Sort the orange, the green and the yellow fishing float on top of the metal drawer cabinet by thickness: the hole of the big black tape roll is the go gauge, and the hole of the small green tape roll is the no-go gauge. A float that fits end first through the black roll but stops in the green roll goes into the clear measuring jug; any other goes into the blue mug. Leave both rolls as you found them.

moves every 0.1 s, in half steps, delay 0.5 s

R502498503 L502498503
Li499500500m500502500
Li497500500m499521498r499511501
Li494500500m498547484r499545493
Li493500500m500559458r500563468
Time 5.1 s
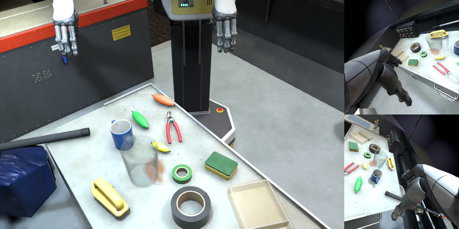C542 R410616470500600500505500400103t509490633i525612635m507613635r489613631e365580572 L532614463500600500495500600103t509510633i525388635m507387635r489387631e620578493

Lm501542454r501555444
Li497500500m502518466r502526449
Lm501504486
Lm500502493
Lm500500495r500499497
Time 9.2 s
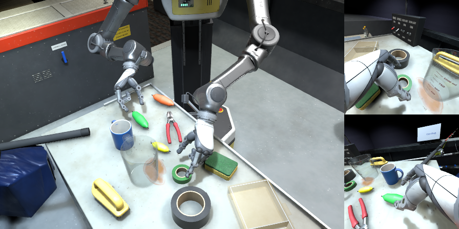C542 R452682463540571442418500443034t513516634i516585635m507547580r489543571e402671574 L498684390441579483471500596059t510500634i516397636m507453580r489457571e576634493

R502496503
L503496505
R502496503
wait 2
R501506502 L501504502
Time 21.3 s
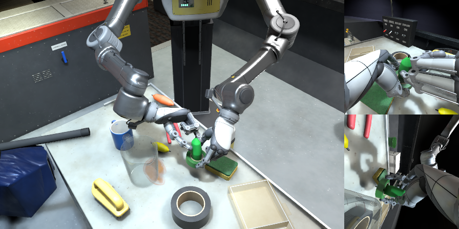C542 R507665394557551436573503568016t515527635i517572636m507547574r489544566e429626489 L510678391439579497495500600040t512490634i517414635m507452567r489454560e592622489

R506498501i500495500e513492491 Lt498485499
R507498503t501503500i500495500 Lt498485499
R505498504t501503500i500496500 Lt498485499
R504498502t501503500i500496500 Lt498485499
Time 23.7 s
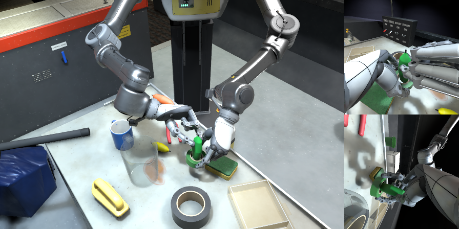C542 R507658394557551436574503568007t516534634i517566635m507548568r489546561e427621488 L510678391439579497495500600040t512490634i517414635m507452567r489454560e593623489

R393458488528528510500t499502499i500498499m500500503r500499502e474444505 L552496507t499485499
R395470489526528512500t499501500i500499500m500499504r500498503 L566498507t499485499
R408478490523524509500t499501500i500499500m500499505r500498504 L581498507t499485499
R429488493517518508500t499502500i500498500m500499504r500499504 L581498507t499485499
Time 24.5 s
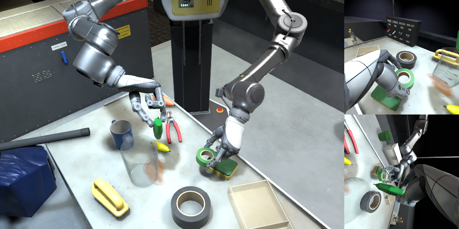C542 R478636390532573440590497544008t516533634i517567635m507548570r489546562e413601490 L520678392439579497495500600040t512490634i517414635m507452567r489454560e601622491

Rt499502500m499500502 Lt499485499e496494498
Rt499502500i500498499m499500502 Lt499485499
Rt499502500r500500501 L500498504t499485499
Rm500501502r500500501 Lt499485499
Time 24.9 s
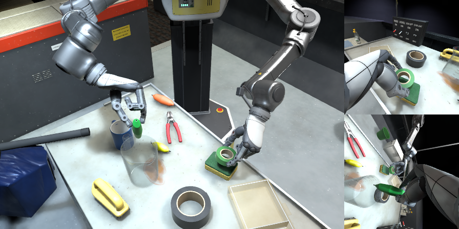C542 R466635389524580445594496535009t516532634i516568636m507547574r489545566e413597490 L535678392439579497495500600040t512490634i517414635m507452567r489454560e612619494

R502496503501500502500 Lt499485499
R503494501501498502500r500500501 Lt499485499
R505500497500496504500t500502499m500500501 Lt499485499
R507512496502494506500t500502499 Lt499485499
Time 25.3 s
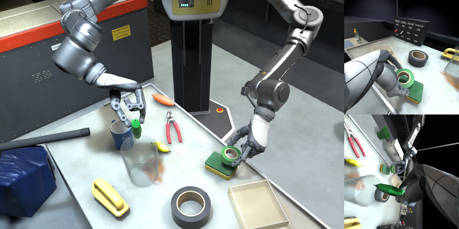C542 R466634389524580445594496535009t515532634i516568636m507546576r489544568e412597490 L537678393439579497495500600040t512490634i517414635m507452567r489454560e614618494

R507530496502494506500i500498500 Lt499485499
R505550497500496504500t500502500 Lt499485499
R502568499499498503500t500505499i501496499m500500499 Lt499485499
R501580502499498503500t500505499m500500498r500500499e530536490 Lt499485499
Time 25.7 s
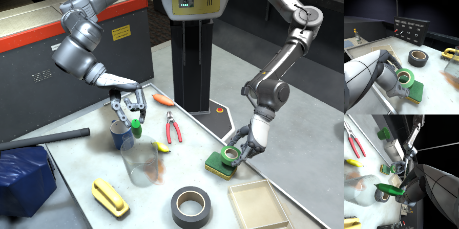C542 R466634389523580445594497535010t515531635i516568635m507547578r489544569e413596490 L537678393439579497495500600040t512490634i517414635m507452567r489454560e614618494

R500582504t500504499e528536492 Lt499485499
R500576504t500503500i500498500e529536493 Lt499485499
R500566504t500501500i500499500e531532492 Lt499485499
R502552503t500500499i500499500m500500501r500500501e530524495 Lt499485499
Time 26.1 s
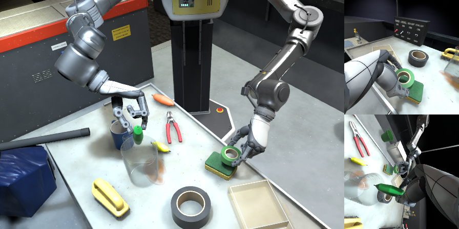C542 R467641387523582447592500539010t515531634i516568636m507547578r489544569e419598487 L537678393439579497495500600040t512490634i517414635m507452567r489454560e614618494

R502536506t500499500i500500499 Lt499485499
R502520506i500501500 Lt499485499
R502506506t500499500i500502500 Lt499485499
Rt500499500i500502500 Lt499485499
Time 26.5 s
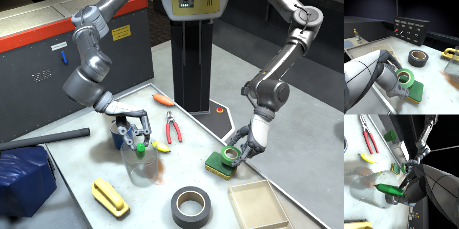C542 R466658387522582447592501540010t515532634i517568635m507547577r489544568e422606486 L537678393439579497495500600040t512490634i517414635m507452567r489454560e614618494

R500496504t499495500i500506500 Lt499485499
Rt499493500i500509500m500500501r500500501 Lt499485499
R502498503m500500502 Lt499485499
Ri499504500r500500502 Lt500485499
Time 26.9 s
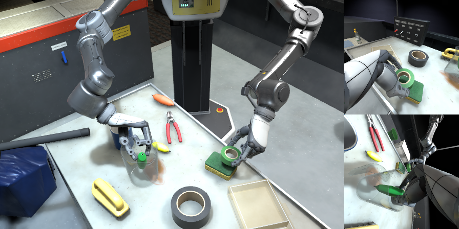C542 R466667387522582447592501540012t515530635i517568635m507547577r489544569e424610486 L537678393439579497495500600040t512490634i517414635m507452567r489454560e614618494

Lt500485499
R502490506m500500501 Lt500485499
R502480506 Lt500485499
R501464509 Lt500485499
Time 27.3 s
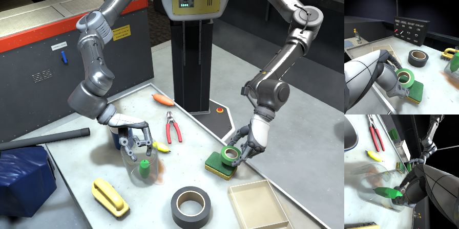C542 R466667387522582447592501540021t514525635i517576636m507547578r489544570e425610486 L537678393439579497495500600040t512490634i517414635m507452567r489454560e614618494

R504448514504498502500 Lt500485499
R507436529509496506500 Lt500485499
R513428549515494512500t500501500 Lt500485499
R516434573524492518500t500497500i500503500e477448505 Lt500485499
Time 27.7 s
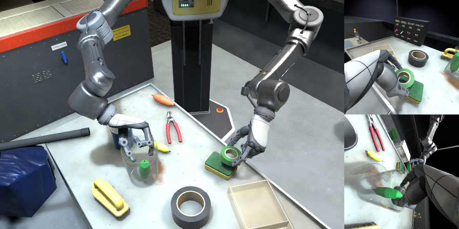C542 R467667387522582447592501540024t514523634i516579636m507547579r489544571e424610486 L537678393439579497495500600040t512490634i517414635m507452567r489454560e614618494

R522442593531490523500t499494500i500507500e483446504 Lt500485499
R527460609535488525500e489458502 Lt500485499
R529476615536486527500e497470499 Lt500485499
R529488619537486528500e503474498 Lt500485499e492498495
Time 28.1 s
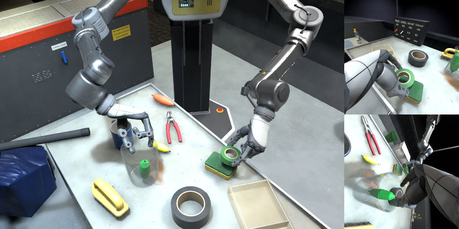C542 R467656391520585451591502541024t514523634i516579636m507547580r489544571e418604488 L537678393439579497495500600040t512490634i517414635m507452567r489454560e614618494

R529498619539486527500e508482495 Lt500485499
R529508619538486526500e513488491 Lt500485499
R529518619539486527500 Lt500485499
R530526616537488528500 Lt500485499
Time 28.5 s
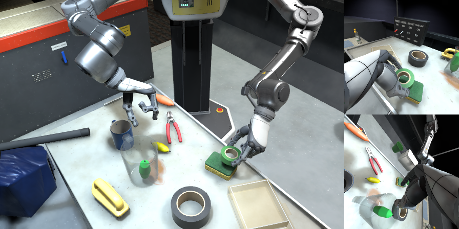C542 R472647411508595471587508549032t513518634i516585636m507547580r489544571e412594490 L537678393439579497495500600040t512490634i517414635m507452567r489454560e614618494

R531534615537488528500 Lt500485499
R529550612538488526500 Lt500485499
R528562606538488526500e545536478 Lt500485499
R526572595538486526500 Lt500485499
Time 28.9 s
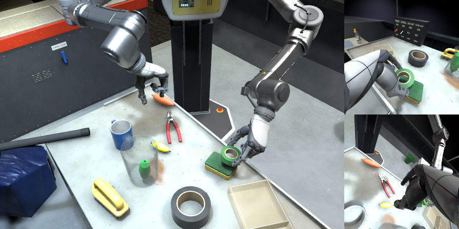C542 R476647433493599493581510558033t513517634i516585636m507547580r489544571e412591490 L537678393439579497495500600040t512490634i517414635m507452567r489454560e614618494

R525584586537486528500 Lt500485499
R519590571533488526500 Lt500485499
R516584554528490522500 Lt500485499
R512568540522494516500e557554492 Lt500485499
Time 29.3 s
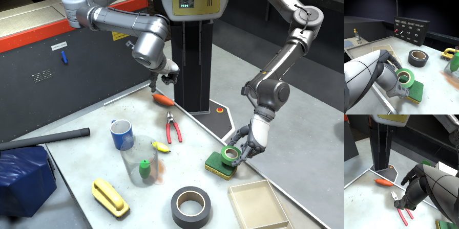C542 R481656461470594519572509569033t513517634i516585636m507547580r489544571e418595487 L537678393439579497495500600040t512490634i517414635m507452567r489454560e614618494

R507548526515496512500 Lt500485499
R503526515508496505500 Lt500485499
Lt500485499
Lt500485499
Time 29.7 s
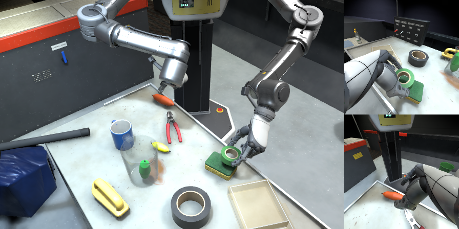C542 R485671476453580536564504576033t513517634i516585636m507547580r489544571e427605484 L538678393439579497495500600040t512490634i517414635m507452567r489454560e614618494

Lt500485499
Lt500485499
Lt500485499
Lt500485499
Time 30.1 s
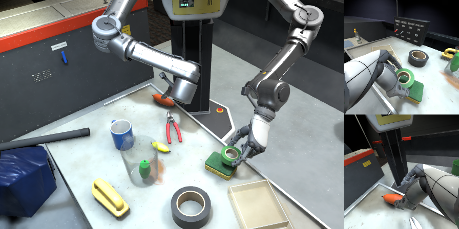C542 R486682483444571543561500579033t513517634i516585636m507547580r489544571e435614483 L538678393439579497495500600040t512490634i517414635m507452567r489454560e614618494

R498498501 Lt500485499
Lt500485499
Lt500485499
R500498500 Lt500485499
Lt500485499
R499500503 Lt500485499
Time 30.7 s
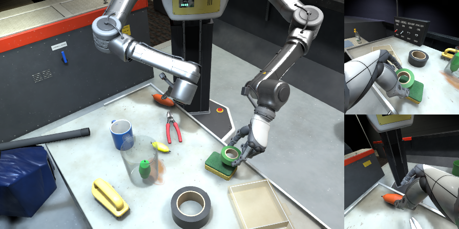C542 R486682482444571543561500579033t513517634i516585636m507547580r489544571e435614483 L538678393439579497495500600040t512490634i517414635m507452567r489454560e614618494

R499508503 Lt500485499
R499516503 Lt500485499
R498528501 Lt500485499
R500536500t501505500i500498500 Lt500485499
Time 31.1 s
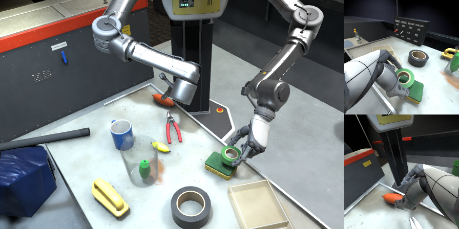C542 R486682482444571543561500579033t513517634i516585636m507547580r489544571e435614483 L538678393439579497495500600040t512490634i517414635m507452567r489454560e614618494

R501538502t501508500i500494500 Lt500485499
R499532503t502511500i500491500 Lt500485499
R499522503498500501500t502511500i500489500 Lt500485499
R499514503t501505500i500489500 Lt500485499
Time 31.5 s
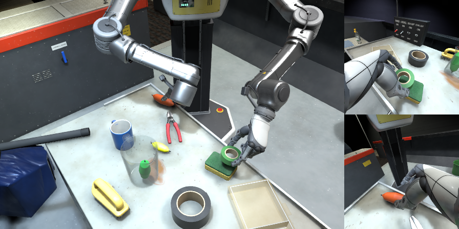C542 R486684482444571543561500579033t513517634i516585636m507547580r489544571e436615483 L537678393439579497495500600040t512490634i517414635m507452567r489454560e614618494

Rt501503500i500494500 Lt500485499
Rt500502499i500497499 Lt500485499
Rt501509498i501493498m500500498r500500498 Lt500485499
Rt501514496i501488496m500500496r500500497 Lt500485499
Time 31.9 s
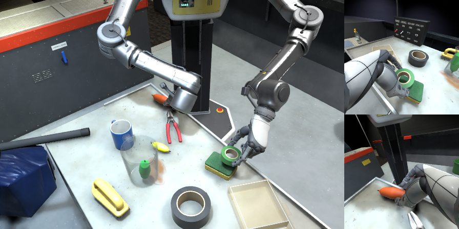C542 R486692482444571543561500579021t514526634i516579636m507547580r489544571e438620484 L538678393439579497495500600040t512490634i517414635m507452567r489454560e614618494

Rt501514496i502487496r500500497 Lt500485499
Rt501514496i502486496m500500497r500500497 Lt500485499
Rt501513497i502487497m500500497r500500497 Lt500485499
Rt500512497m500500497r500500497 Lt500485499
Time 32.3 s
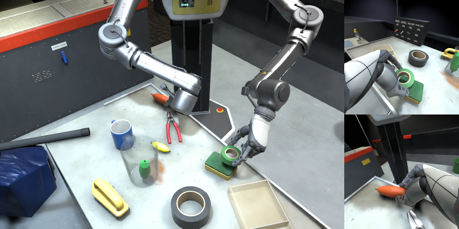C542 R486693482444571543561500579015t515529634i516574636m507547580r489544571e439621485 L538678393439579497495500600040t512490634i517414635m507452567r489454560e614618494

R498496501t500512497m500500497r500500497 Lt500485499
R500490500t500512497m500500497r500501497 Lt500485499
R501480494497502499500t501513497i501489497m500500497r500501497 Lt500485499
R503470479491506497500t501513496i501489497m500500497r500501497e496476493 Lt500485499
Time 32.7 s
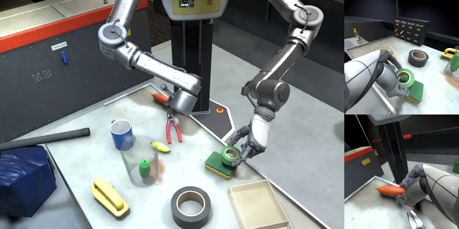C542 R486693482444571543561500579011t516532633i517572635m507547576r489544568e439621485 L538678393439579497495500600040t512490634i517414635m507452567r489454560e614618494

R505462459482510495500t501512496m500500497e492464491 Lt500485499
R507458434473516491500t500512497i501488497m500501498r500501498e487458491 Lt500485499
R509458414466522488500t500511497m500501498e485460495 Lt500485499
R510460401460526485500t500511497r500502499e485460495 Lt500485499
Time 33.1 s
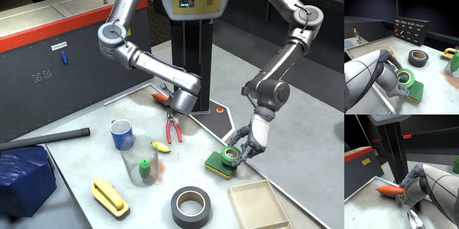C542 R486692482444571543561500579009t516533634i517570635m507547572r489544564e439621485 L538678393439579497495500600040t512490634i517414635m507452567r489454560e614618494

R511464395455526486500t500512497i502488497e486462497 Lt500485499
R511466395455526486500t500512497e487470499 Lt501485499
R513466394455526486500t500512497e490474499 Lt501485499
R513466394454528484500t500512497e490480499 Lt501485499
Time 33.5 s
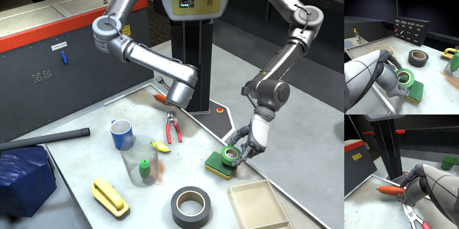C542 R488684468453581535570510571008t516534633i516569635m507548568r489546561e435612483 L538678393439579497495500600040t512490634i517414635m507452567r489454560e614618494

R513466394454528484500t500512497e491486501 Lt501485499
R513468394453526485500t500511497e498488497 Lt501485499
R514468393454526487500t499509497i501491497e502490499 Lt501485499
R514468393454528487500t499507498i501493498e503496501 Lt501485499
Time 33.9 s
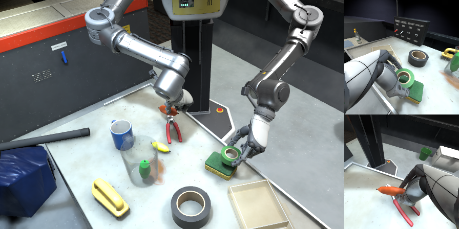C542 R491678444467593516584522550007t516535634i517568635m507548567r489547560e431604483 L537678393439579497495500600040t512490634i517414635m507452567r489454560e614618494

R514468393453528485500t499505498i501494498e506502498 Lt501485499
R514472396453526485500t499506498i501494499e509512499 Lt501485499
R515472398453526485500t499508498i501493499e517514494 Lt501485499
R517472397453526485500t500511497i502490498e523518495 Lt501485499
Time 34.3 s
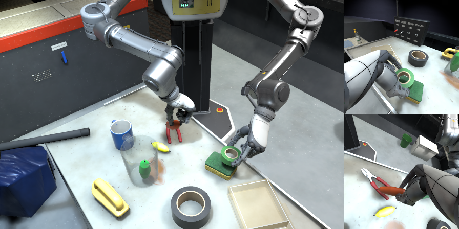C542 R494672423476597494593525529007t516535634i517568635m507548567r489547560e429601483 L537678393439579497495500600040t512490634i517414635m507452567r489454560e614618494

R517472394453526485500t500512497i502489497e535522492 Lt501485499
R518474395453526485500t499509498 Lt501485499
R517476397454526487500t499506499i500492498 Lt501485499
R515490409458524487500t499504499i500495499m500500501r500499501 Lt501485499
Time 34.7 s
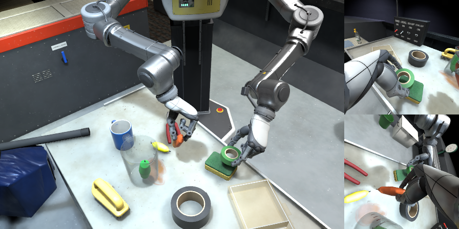C542 R497666399481593468598520502008t516534634i517568635m507548567r489547560e430600482 L537678393439579497495500600040t512490634i517414635m507452567r489454560e614618494

R513504425465520489500t499503499i500496499m500500503r500499502 Lt501485499
R511528450472514494500t499502499i501497499m500499504r500498503 Lt501485499
R508548471481508496500t499502499i501498499m500499505r500498504 Lt501485499
R504558488489504498500t499502500i500498500m500499505r500499504 Lt501485499
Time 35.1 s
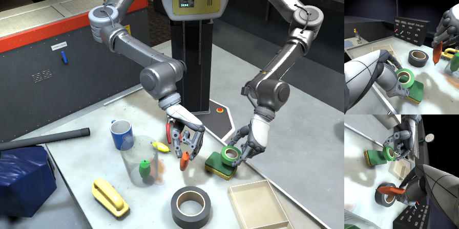C542 R500659375482581444597507478007t516535634i517568635m507548567r489547560e436604481 L538678393439579497495500600040t512490634i517414635m507452567r489454560e614618494

R500556500t499504499i500497499r500499503 Lt501485499
R499544506t499508498i500492498 Lt501485499
R498530508t499508498i501491498m500501498r500501498 Lt501485499
Rt499506498i501493498m500500497r500501497 Lt501485499
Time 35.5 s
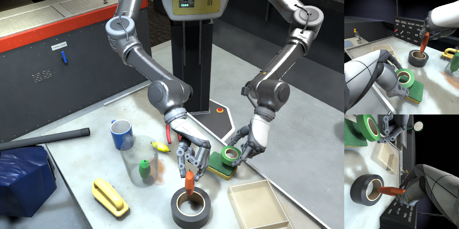C542 R503661360478569431594495466009t516533634i517569635m507548571r489545563e449613480 L538678393439579497495500600040t512490634i517414635m507452567r489454560e614618494

R501502509t499505499i501494499m500500497 Lt501485499
Rt499504499i501496499m500500499 Lt501485499
Rt499504499m499500501r500500501 Lt501485499
Rt498503499i500497499r500500502 Lt501485499
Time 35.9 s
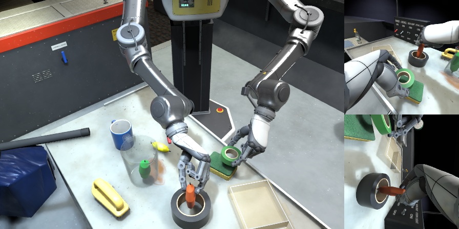C542 R503672358478567429593493465008t516534634i516569635m507547575r489544566e456621482 L538678393439579497495500600040t512490634i517414635m507452567r489454560e614618494

Rt499502499i500498499m500500503r500499503 Lt501485499
R498490508t499502500m500500503r500499503 L493498504t501485499
R498482508t499506499i500496499 L483498504t501485499
R498466508t500510498i501491498m500501500r500500499 L466498503t501485499
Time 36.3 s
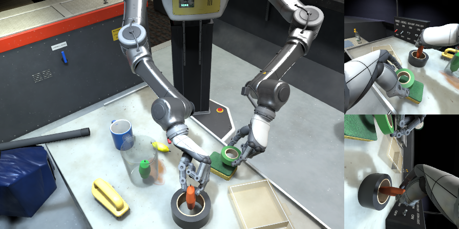C542 R503673358478567429593493465009t516533634i517569636m507547572r489545563e458622482 L538678393439579497495500600040t512490634i517414635m507452567r489454560e614618494

R500450507t500515496i502487497m500500497r500501497 L446496501t501485499
R499436510500496500500t500512497i502488497 L429496501t501485499
R497428514500490500500t499508498i501491498m500500497r500501497 L419498500t501485499
R500426522500480500500t499506498i501493498m500500497r500501497 L419498500t501485499
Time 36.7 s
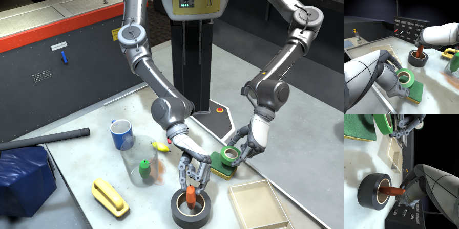C542 R503672358478567429593493465010t516532634i517570635m507547575r489544567e457622482 L537678393439579497495500600040t512490634i517414635m507452567r489454560e614618494

R500428529500470500500t498504499i500495499m500501498r500501499 L426496500t501485499
R500438540502464499500t498503499i500496499m500500501r500500501 L444496502t501485499
R500448552503460501500t498502499i500498499m500500503r500499503 L462498503t501485499
R504460562503456501500t499502499m500500504r500499503 L481498503t501485499
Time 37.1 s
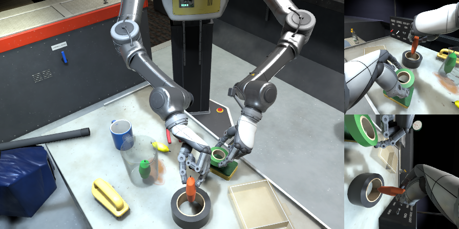C542 R503660359480566428594493468007t516534634i517569635m507547572r489545564e450615481 L523678392438579497495500600040t512490634i517414635m507452567r489454560e603621491

R507468567502454499500t499502500m500500504r500499503 Lt501485499
R508480571502452499500t499505499i500496499r500499503 Lt501485499i500514498
R508486571502452499500t499509498i501492499m500500501r500500501 Lt501485499
R508498568502454499500t500514496i502488497m500500497r500501498
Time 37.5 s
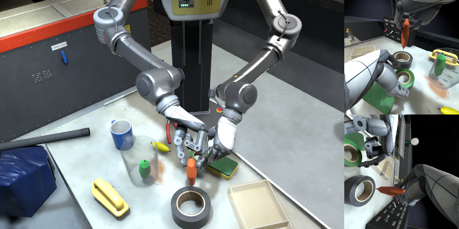C542 R503647366498566425599493491009t516533634i516569635m507547572r489545564e437601480 L510678391439579497495500600040t512490634i517414635m507452567r489454560e593623490

R507510567502454499500t500511497i502489497r500500497e499528506 Lt501485499
R506520558502460499500t499508498i501491498m500500497r500501497 Lt501485499
R505524544502466499500t499505499i501494499m500501497r500501497 Lt501485499
R505528530503476501500t498504499i500496499m500501499r500501499 Lt501485499
